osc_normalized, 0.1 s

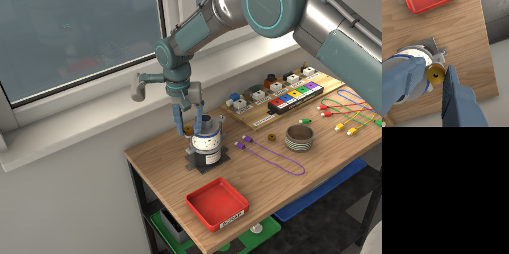R 723 48 149, -1 1 -100, 61 79 0, 31. Camera 25 460 783, 67 -42 -61, -58 -81 -8

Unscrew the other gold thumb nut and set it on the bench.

[0.008, -0.019, 0.000, 0.001, 0.006, -0.340, 0.31]
